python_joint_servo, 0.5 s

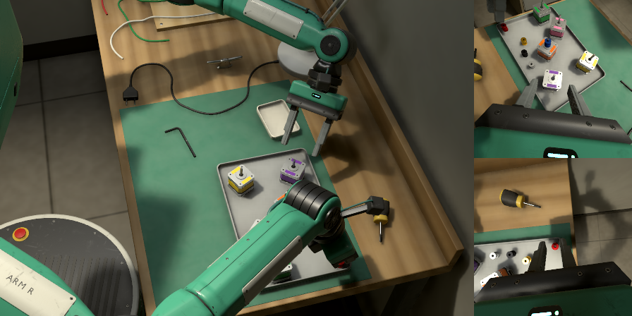R joints 74 29 -83 79 -117 64 33, 759 -128 60, 40 15 -91, 34 -94 0, 26. L joints 68 26 -70 63 110 -84 -84, 681 99 83, -27 -61 -74, -91 41 0, 57. Torso joints 623. Base. Camera 568 -699 1087, -1 60 -80, 100 4 1
right.servo_j([1.283, 0.504, -1.444, 1.373, -2.047, 1.126, 0.570])
right.gripper.move(0.026)
left.servo_j([1.191, 0.461, -1.219, 1.096, 1.914, -1.463, -1.465])
left.gripper.move(0.057)
torso.move(0.623)
base.move(0.000, 0.000, 0.000)

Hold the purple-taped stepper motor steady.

right.servo_j([1.250, 0.496, -1.454, 1.350, -2.070, 1.090, 0.568])
left.servo_j([1.139, 0.434, -1.223, 1.074, 1.882, -1.422, -1.494])
